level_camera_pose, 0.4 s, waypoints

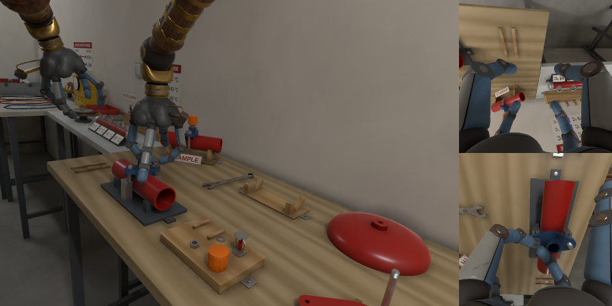R -177 260 717, 0 100 0, -100 0 -4, 13, tips 0 -16 163, 142 0 161, 0 16 162, -145 0 158. L -482 152 925, 18 91 38, -98 19 0, 110, tips 0 65 179, 64 0 179, 0 -65 179, -65 0 178. Base. Camera 1238, 3 29 96, 100 -9 0
R456565429500600500400500496013t500500500i500500500m500500500r500500500 L380538481518591538402519500110t500500500i500500500m500500500r500500500 B500500500

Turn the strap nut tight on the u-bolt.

R456565429501600500407500538000t500504498i491500506m500494497r512500509 L380538481517591538402519500110
